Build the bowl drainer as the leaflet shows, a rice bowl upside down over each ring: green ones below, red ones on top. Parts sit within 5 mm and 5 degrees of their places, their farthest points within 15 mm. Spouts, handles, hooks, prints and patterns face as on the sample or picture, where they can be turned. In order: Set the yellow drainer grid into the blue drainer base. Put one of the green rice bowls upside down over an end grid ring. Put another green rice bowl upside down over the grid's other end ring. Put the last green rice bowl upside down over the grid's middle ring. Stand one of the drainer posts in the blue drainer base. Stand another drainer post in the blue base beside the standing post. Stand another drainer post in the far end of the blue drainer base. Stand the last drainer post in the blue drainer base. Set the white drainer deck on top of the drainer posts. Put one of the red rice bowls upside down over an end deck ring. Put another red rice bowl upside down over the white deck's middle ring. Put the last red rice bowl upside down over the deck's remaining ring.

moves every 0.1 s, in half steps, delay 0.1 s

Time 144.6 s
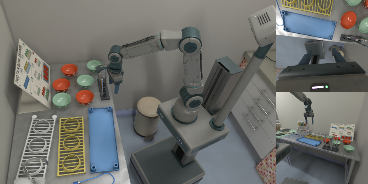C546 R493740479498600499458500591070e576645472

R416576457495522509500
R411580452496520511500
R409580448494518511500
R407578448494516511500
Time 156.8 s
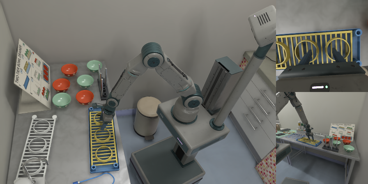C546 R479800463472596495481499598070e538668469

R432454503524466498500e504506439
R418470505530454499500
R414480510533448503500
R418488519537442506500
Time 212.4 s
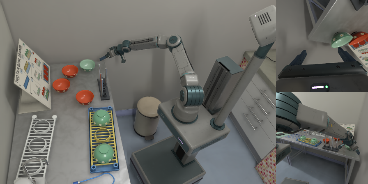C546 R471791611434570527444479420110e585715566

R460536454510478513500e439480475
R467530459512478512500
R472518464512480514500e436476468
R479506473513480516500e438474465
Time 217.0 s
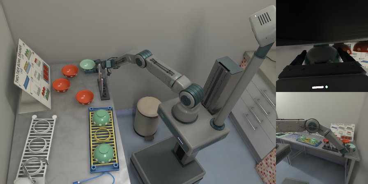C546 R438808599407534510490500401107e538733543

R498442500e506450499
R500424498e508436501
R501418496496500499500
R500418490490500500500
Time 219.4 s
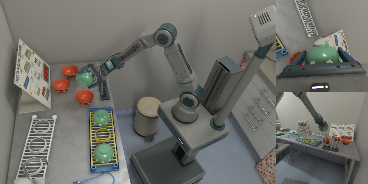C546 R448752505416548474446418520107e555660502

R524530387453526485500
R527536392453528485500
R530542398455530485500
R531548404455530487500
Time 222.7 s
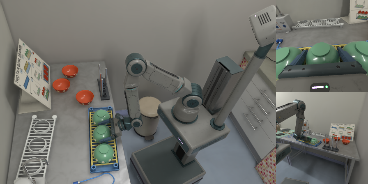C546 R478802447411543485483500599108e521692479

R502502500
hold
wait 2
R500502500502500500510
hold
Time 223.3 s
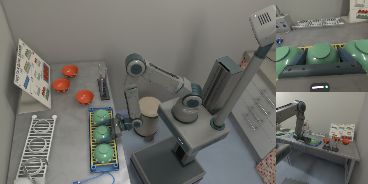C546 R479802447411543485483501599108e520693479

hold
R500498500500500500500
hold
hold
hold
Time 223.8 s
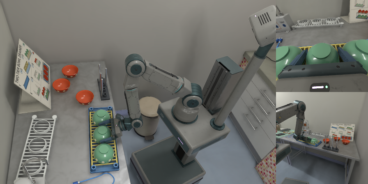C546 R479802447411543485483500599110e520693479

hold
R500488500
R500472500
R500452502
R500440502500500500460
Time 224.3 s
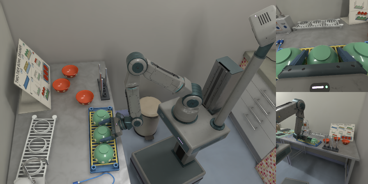C546 R479800447411543485483500599110e522690479

R497432507499502496460
R492426515501502492460
R487418530504504485465
R482412550504506477500
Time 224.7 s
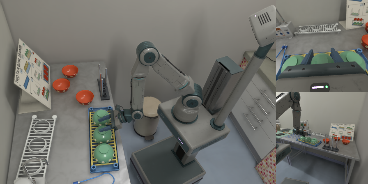C546 R478785448412546486484500599061e533674480

R478414566503508471500
R480424578505508467500
R484438588505508465500
R487450595504508463500
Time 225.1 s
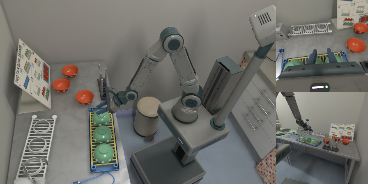C546 R473765464424565493490500600035e558654482

R490464603504508461500
R493474606502506461500
R496484614502506459500
R499490620502508459500
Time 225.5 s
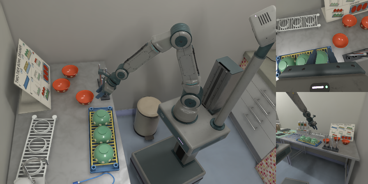C546 R471758483442581497495500600035e568649485

R501498617501508457500
R504508617501508455500
R507518608499508458500
R509524596500506460500
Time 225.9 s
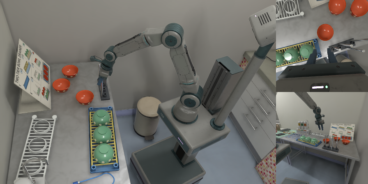C546 R472757509470595500500500600035e561653491

R510528575501506465500
R509528557500506472500
R508520535499504482500
R503512520500502490500
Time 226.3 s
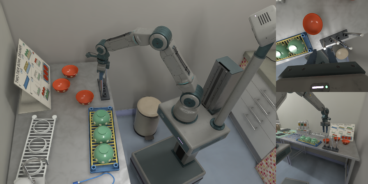C546 R474763527497600500505500600035e548663498

hold
hold
R500500500500500500500
hold
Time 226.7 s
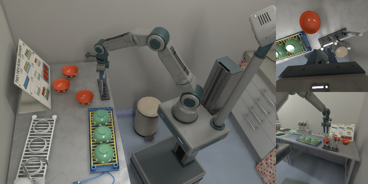C546 R474764529500600500506500600035e546665499

R500500500
hold
hold
R502512500
R502528500
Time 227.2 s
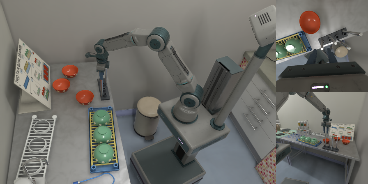C546 R474764529500600500506500600035e546665499

R502544500
R502556500
R502560498
R500558500
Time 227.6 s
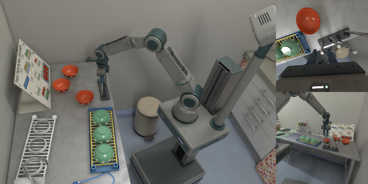C546 R474775529500600500506500600035e543668500

R500546500
R500534500
R500516500
R500506500
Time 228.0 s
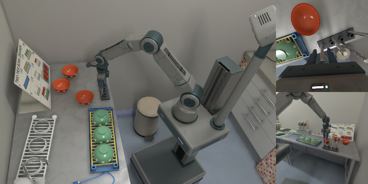C546 R474784529500600500506500600035e539673502

hold
R502500500500500500464
hold
hold
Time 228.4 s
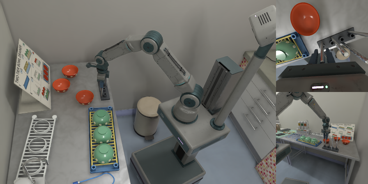C546 R474784529500600500506500600013e539673502

hold
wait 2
R500484500
R500468498
R499450496
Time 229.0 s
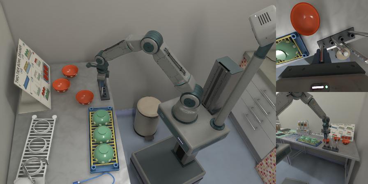C546 R474783529500600500506500600011e540672502

R500438488500498500500
R502440459500496500500
R504450424500494500500
R503458394500492500500
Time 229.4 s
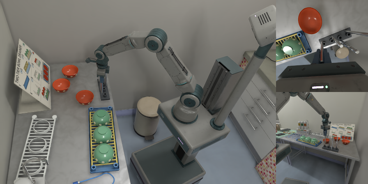C546 R474771525500600500504500600011e544667498

R503462378500490500500
R502466372500488498500
R502472370500488498500
R500476370498490500500
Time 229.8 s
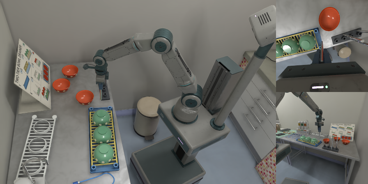C546 R475763500500600500497500600011e549660486

R500478370498490500500
R497484369500490500500
R495488369500490500500
R493492367500490500500
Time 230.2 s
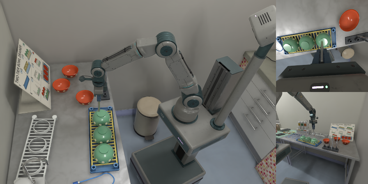C546 R475759475500600500490500600011e551657475

R493496367500490500500
R495500365498490500500
R497504365498490500500
R499508368500490500500
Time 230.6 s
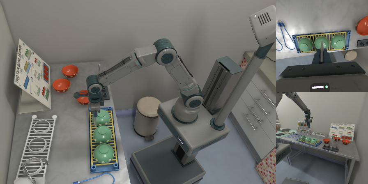C546 R474757443500600500482500598011e549660464

R502516370500490500500
R506524371500492500500
R509530379498492500500
R510538395498494500500
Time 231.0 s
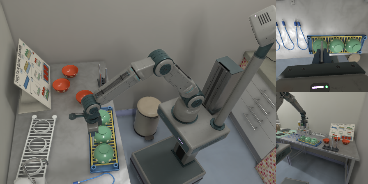C546 R474761415501600500475500597011e545666452

R509542418498494502500
R508542448
R504538475500498500500
R501528494
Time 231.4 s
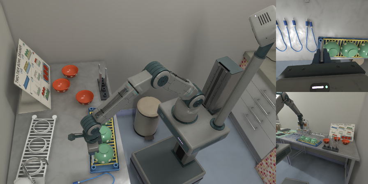C546 R476768397500600500471500596011e542674442

R500518500
R500508502
hold
hold
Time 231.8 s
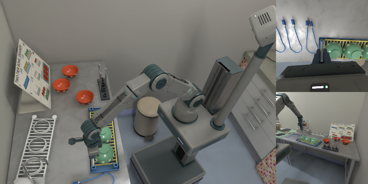C546 R476774395500600500471500596011e540676440

hold
hold
R502510500
R504522499
R504528499
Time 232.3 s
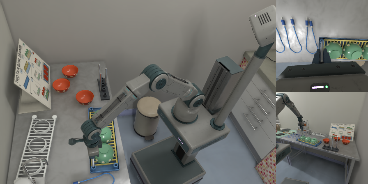C546 R476775395500600500471500596011e540676440

R502526500
R500526500
R500526500
R500530500
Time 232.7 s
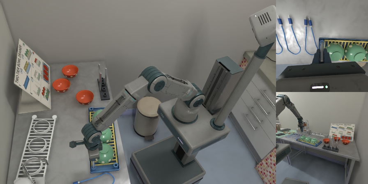C546 R477780395500600500471500596011e539678439

R500534500
R500534500
R500534500
R500534500
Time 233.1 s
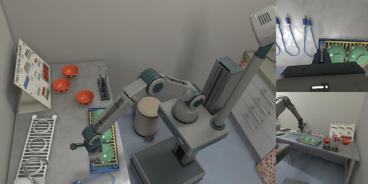C546 R477785395500600500471500596011e537680438

R500530500
R500532500
R500530500
R500518500
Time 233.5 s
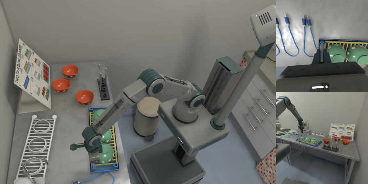C546 R477786395500600500471500596011e537681438

R500506500
R500504500
hold
hold
R500504500500500500525
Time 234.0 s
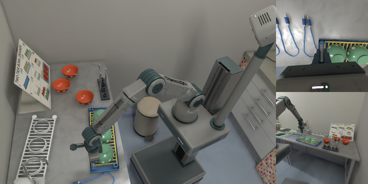C546 R477786395500600500471500596011e537681438

hold
hold
hold
hold
hold
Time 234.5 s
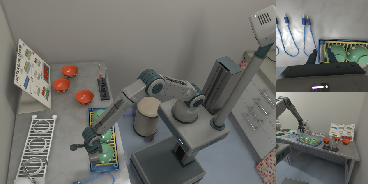C546 R477787395500600500471500596036e537681438

R500486500
R500468500
R500442500
R498422502
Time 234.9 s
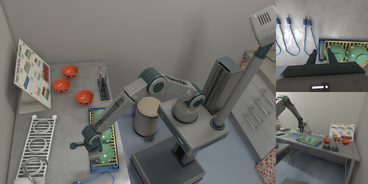C546 R477782395500600500471500596036e538679438

R499412508500502500500
R500414522500506500500
R498424551500514498500
R495436582501520496500
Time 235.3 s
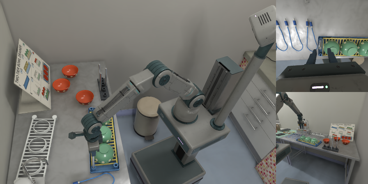C546 R476764398500600500474500596036e543672442

R494450604501524496500
R494462616500526498500
R494472625500526498500
R492480629502524498500
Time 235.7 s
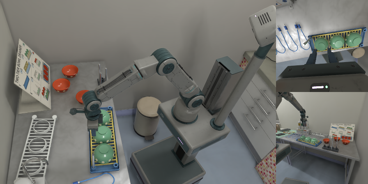C546 R475754418502600500489501599036e548663453

R491490631502524498500
R491496633500524500500
R491500635500524500500e503490554
R491504633500522500500
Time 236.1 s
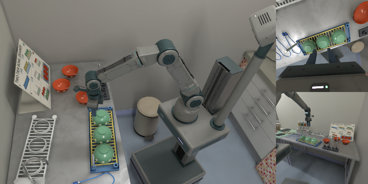C546 R473751450502600499510501599036e551659464

R491508633502522500500
R491510633502522500500
R493512633500522500500
R493514633500522500500
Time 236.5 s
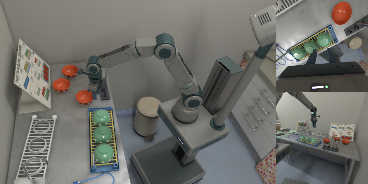C546 R472753475503600499524500597036e550658474

R495514632502522500500
R497516630502522502500
R497520630500522502500
R499524632500524502500
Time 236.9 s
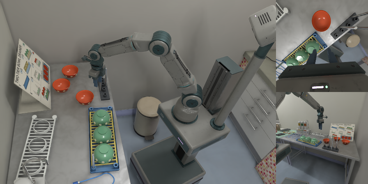C546 R470757507502600499542500591036e547661484

R498526628502524502500
R501524617502520502500
R501520595502516502500
R501516573502514502500
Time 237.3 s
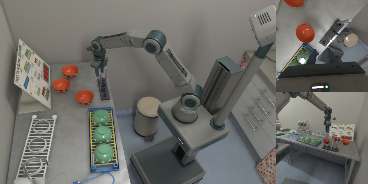C546 R470762534501600499556500583036e542668496

R501510544
R502506522500504500500
R499500508
hold
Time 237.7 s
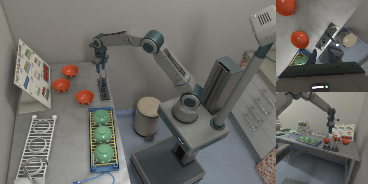C546 R471764543501600500561500579036e540672501

hold
hold
hold
R500514498
R499530496
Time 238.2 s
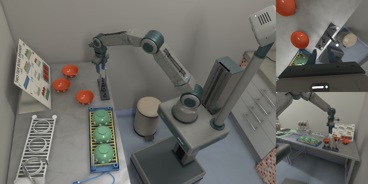C546 R470764542500600500561500580036e540672501

R499546496
R500554498
R500558500
R502560502
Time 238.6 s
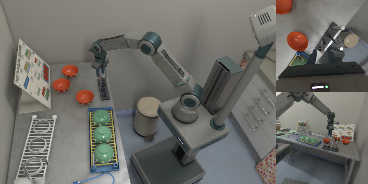C546 R470774542501600500561500580036e537675502

R500548502
R500534500
R500516500
hold
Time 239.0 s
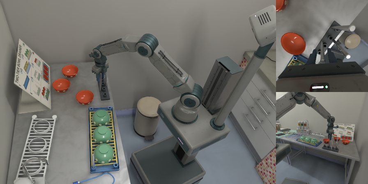C546 R470783542501600500561500580036e534679503

R500500500
R500500500500500502464
hold
R502500500500500500500
hold
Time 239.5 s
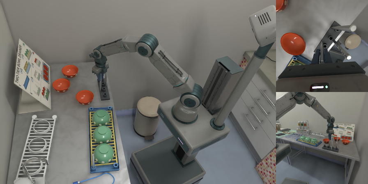C546 R470784542500600500561500580012e534679503

hold
hold
R500486500
R500470498
R501450496
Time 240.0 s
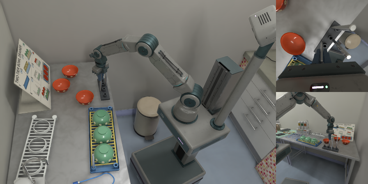C546 R470784542500600500561500580011e534679503

R505438491
R513442468500496500500
R525456439500492500500
R538470407500488500500
